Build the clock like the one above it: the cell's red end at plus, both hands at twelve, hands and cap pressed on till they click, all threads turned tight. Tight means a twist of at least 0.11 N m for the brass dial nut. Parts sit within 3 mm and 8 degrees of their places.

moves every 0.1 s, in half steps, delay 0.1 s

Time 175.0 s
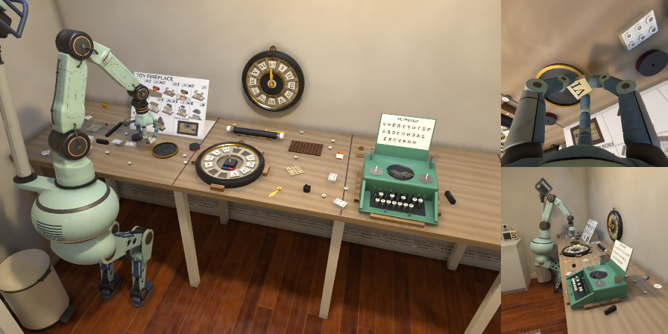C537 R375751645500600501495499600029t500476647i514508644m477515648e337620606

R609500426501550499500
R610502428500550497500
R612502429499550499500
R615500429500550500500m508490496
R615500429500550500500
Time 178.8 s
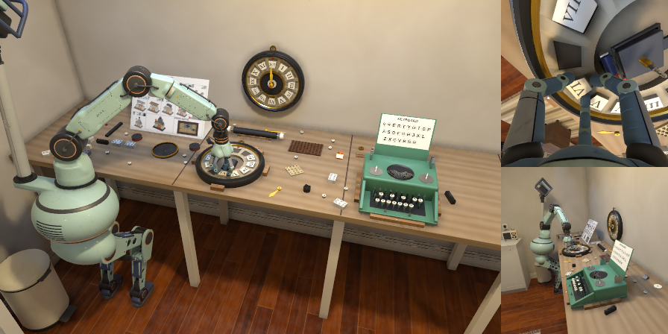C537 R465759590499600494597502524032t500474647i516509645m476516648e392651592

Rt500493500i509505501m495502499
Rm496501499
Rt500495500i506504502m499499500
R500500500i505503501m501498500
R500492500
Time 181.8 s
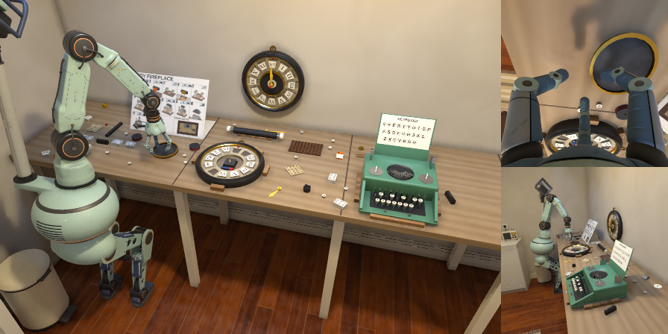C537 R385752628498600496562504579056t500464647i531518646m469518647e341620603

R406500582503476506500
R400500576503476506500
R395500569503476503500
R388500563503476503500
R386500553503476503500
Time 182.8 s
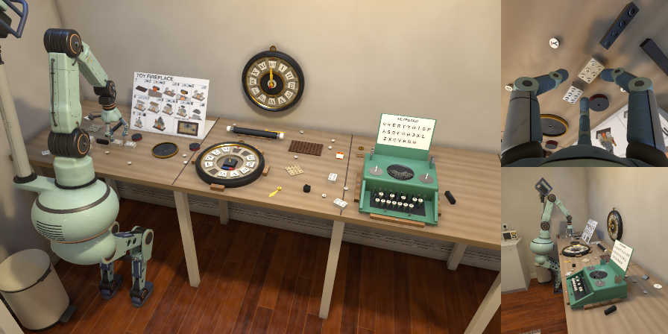C537 R326752657497600498519502598056t500464647i531518646m469518647e325619607

R378500532503474503500
R380502542502472504500
R383502550502472504500
R381500556503474503500
R383500556503474503500
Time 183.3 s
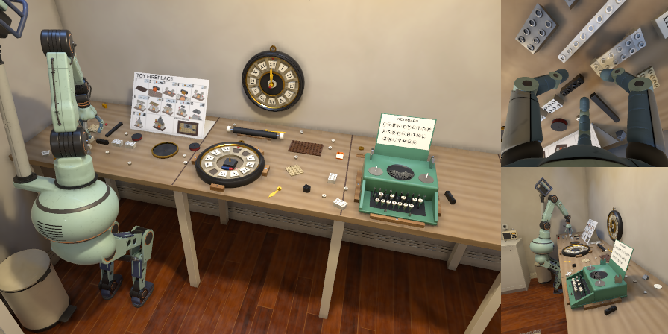C537 R291752667496600499491500600056t500464647i531518646m469518647e313624617

R385500554503474503500
R386500553503474503500
R399502548503478503500
R418504539501482501500
R450506525501488501500
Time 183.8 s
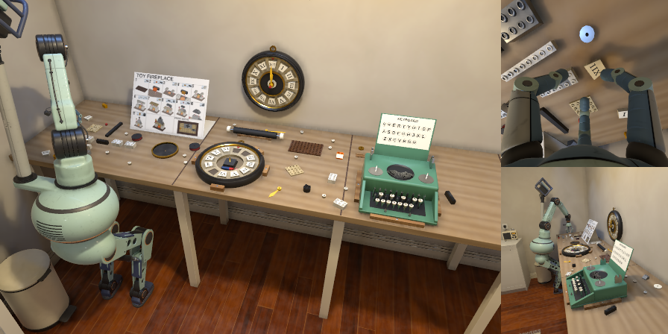C537 R264752680495600500470498595056t500464647i531518646m469518647e302631626

R476508514501494501500
R493508505
hold
R500502500
hold
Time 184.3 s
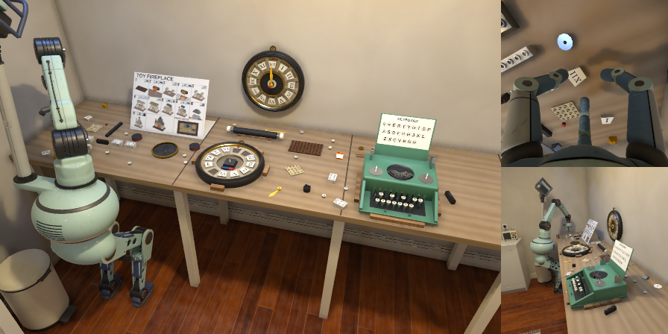C537 R257754683495600501465498594056t500464647i531518646m469518647e298634629

hold
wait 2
R500502500500484500500
R500504500503464500500
R500508500504438498500
R501510499504416498500
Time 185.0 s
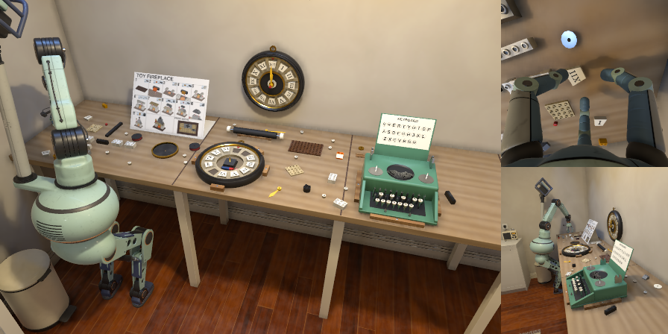C537 R257755683495600501448496585056t500464647i531518646m469518647e298634629

R501512499506402500500
R501512499507396498500
R501510499506394497500
R500512497506394497500
R501512499507394498500
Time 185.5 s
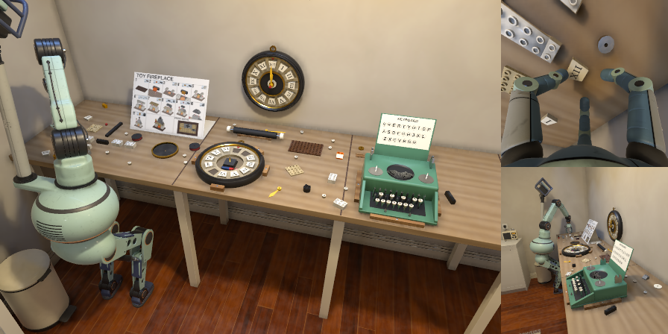C537 R257758683495600501400495508056t500464647i531518646m469518647e297635630

R501512499507396498500
R501512499504404498500
R501514499504414498500t500501500i499500500m501499500
R501518499504438498500t500505499i495497499m505497499
R501518499503466500500t500501500i499500500m500499500
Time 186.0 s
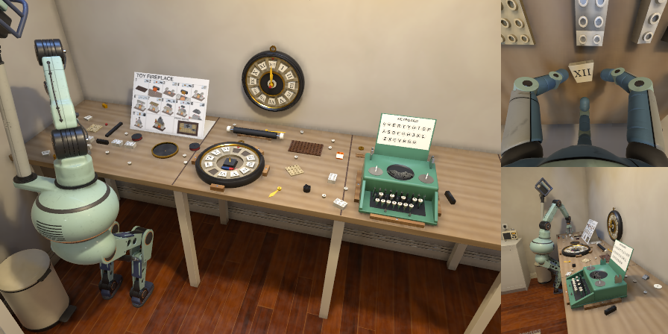C537 R258762682495600501433497426054t500465647i530518646m470518647e296637632

R500516500500486500500t500504499i495497499m505497499
R500510500t500505500i496498500m504497500
R500506500t500511500i491494500m510494500
R500502500t500511501i491495501m509495501
Rt500511500i491495500m510495500
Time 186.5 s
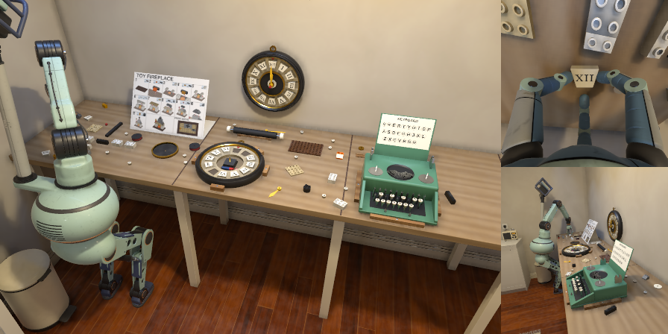C537 R258765682495600501438497422036t500474647i524514647m478512647e296638633

Rt500501499i498498499m501500499
Rt500503497i495494496m503499497
Rt500504497i494492496m502499498
Rt500508497i492492496m505497498
Rt500508498i494492497
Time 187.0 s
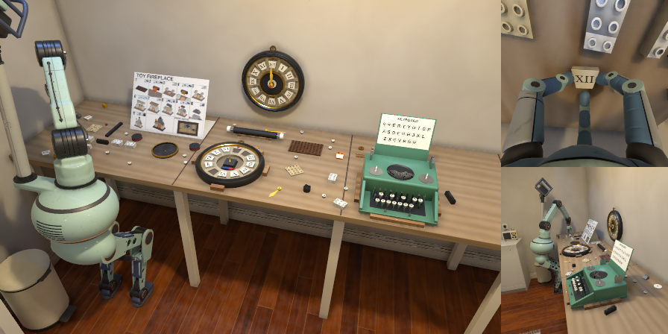C537 R258765682495600501438497422031t500474646i522515646m483510644e296638633

hold
hold
R500488500
R500476500
R504458498500502500500
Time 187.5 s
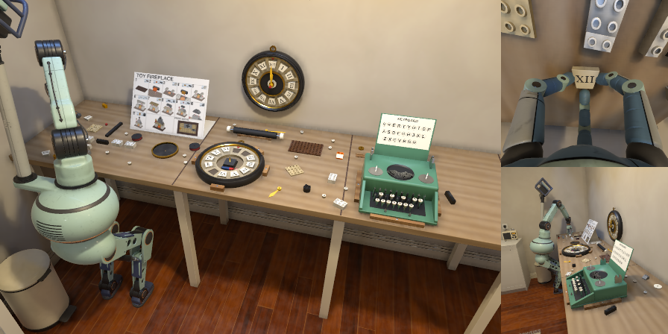C537 R258762682495600501438497422028t500475647i522515646m487508644e296637632

R511446497500508500500
R535450492500522500500
R565464486497538500500
R595480479494558500500
R614494474494570500500i495491497
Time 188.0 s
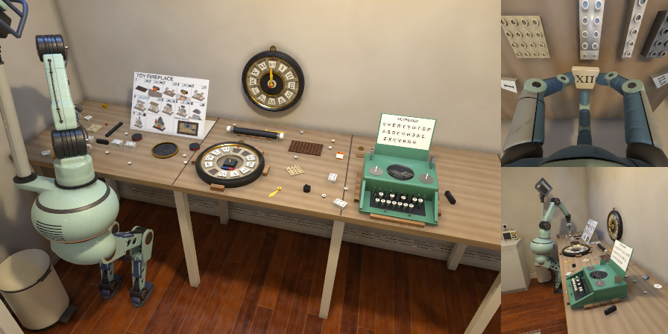C537 R271751679495600501418496443028t500475647i522515646m487508644e306629624

R622500471496576499500
R623500470496578499500
R622500471493576499500
R625500471493578499500
R626502472494578497500
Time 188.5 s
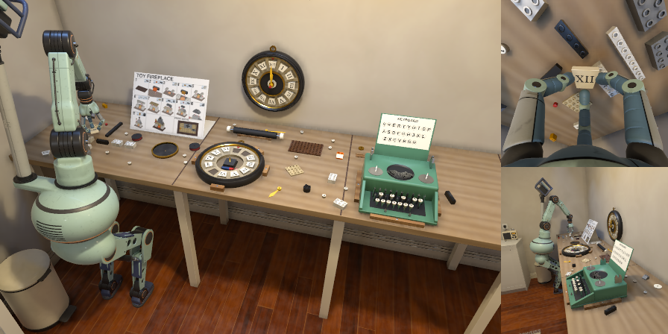C537 R304751671495600500401495511028t500475647i522515646m487508644e319623616

R625500471496576496500
R625500471496576496500
R625500471494578497500
R625500471494578497500
R623500472496576496500i495490497
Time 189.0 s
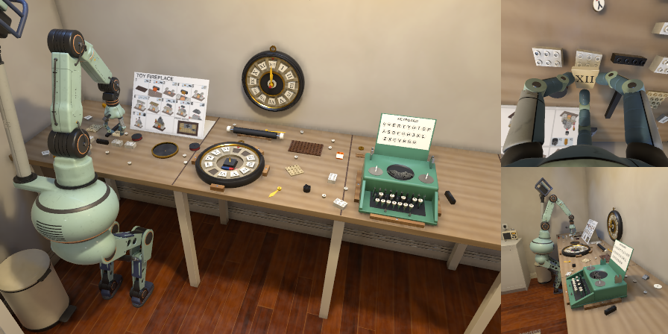C537 R334751664495600499428497570028t500475647i522515646m487508644e326621611

R626500472496578496500
R623502472497576497500
R625502471496576496500
R626500469496576496500
R623500472496576496500
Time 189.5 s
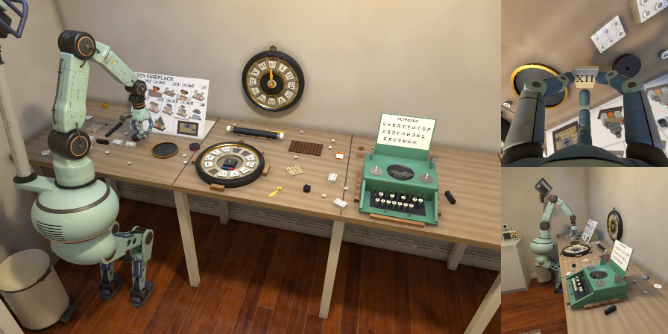C537 R367751656496600498493502600029t500475647i523514646m487508644e336622611

R626500472496578496500
R625500471496578496500
R625502471496578496500
R623502472497576494500
R625500471497576494500
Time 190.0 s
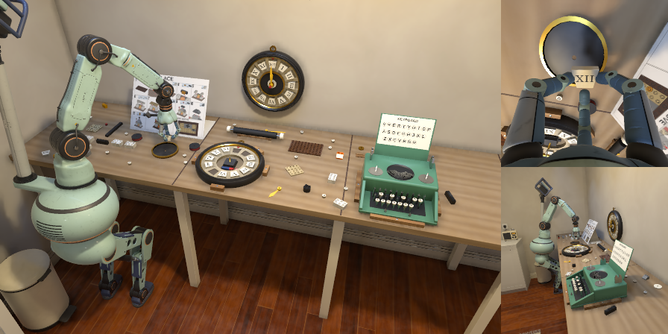C537 R404751648497600497567504574029t500475647i523514647m487508644e354630613

R625500471497576494500
R625500471498576496500
R622500471498576496500
R623500470497578494500
R623500470497578494500
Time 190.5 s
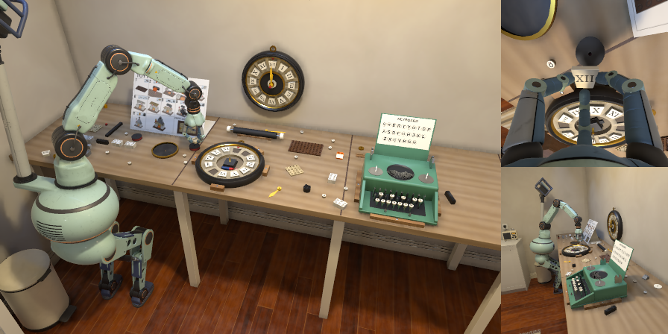C537 R438751640498600496599503511029t500475647i523514647m487508644e373641613

R622502471497576494500
R623502472497578494500
R621502473500576494500
R605504475500566494500
R584510480500554494500
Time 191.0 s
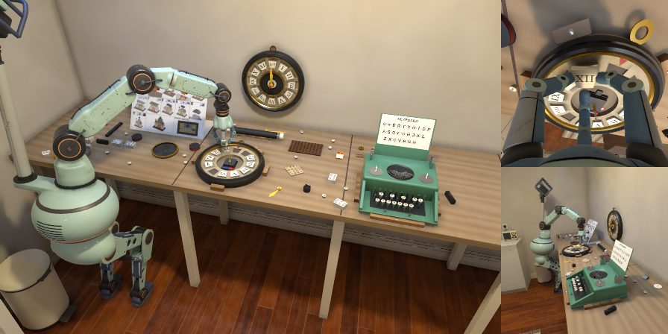C537 R470752633498600495583499445029t500475647i523514647m487508644e393662609

R553520489498534496500
R527526495500516497500
R511522500500506497500
R503514500
hold
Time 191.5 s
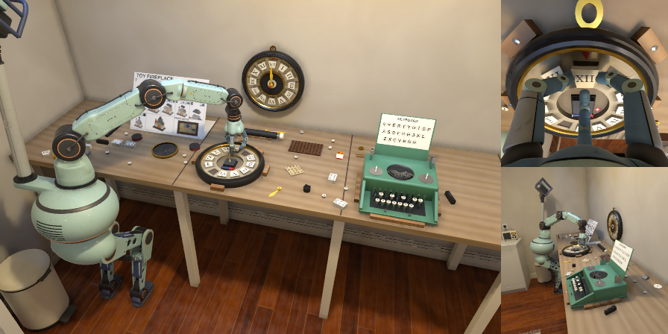C537 R478757631499600495572497431029t500475647i523514647m487508644e398673608

hold
hold
hold
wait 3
R501504501507502498500i495492498m499500501
R501506501514506497500t500507498i495493498m498501501
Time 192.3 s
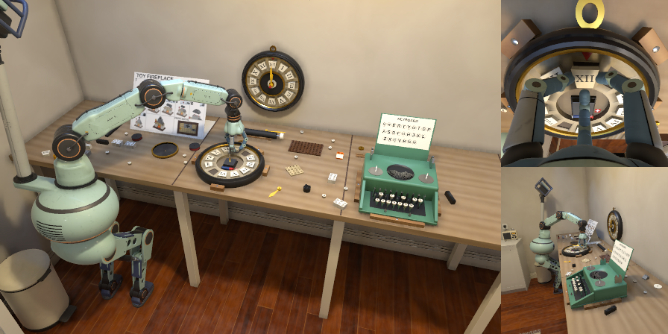C537 R478757631500600495572497431029t500475647i523514647m487508644e398672608

R500506500517506496500t500506498
R500506500514506497500i495493498
R500508500508504497500
R500508500i495494498m499501500
R500506497t500505498
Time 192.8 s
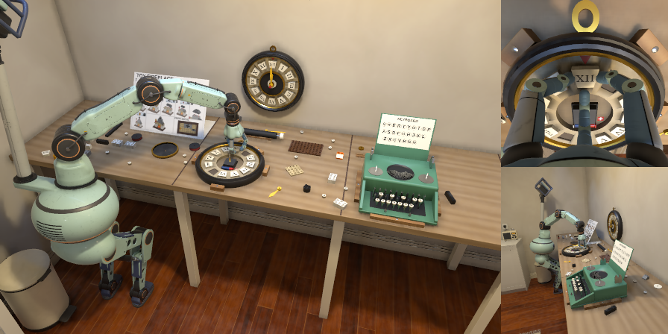C537 R478759631503600506569503428030t500475647i524514647m485509645e397668605

R500504494
R500502494499500501500
R498502496496500502500t500504499i496495498
Rt500501500i499498500
Rt500499500i501501500m499500500
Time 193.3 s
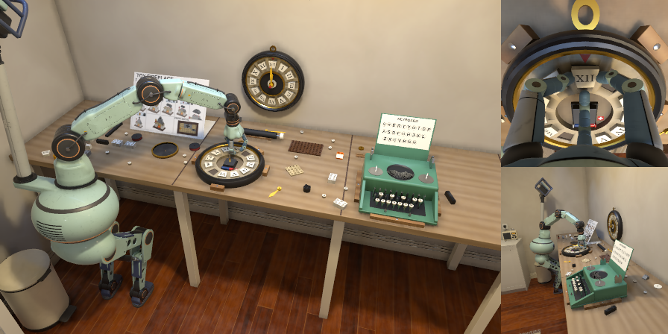C537 R478759631502600505569502428031t500475647i524514647m484509645e397668605

Rt500497500i503502500m497502500
Rt500495500i505503500m495503500
Rt500494500m492505501
Rt500494500i504501500m492504502
Rt500495500i503501499
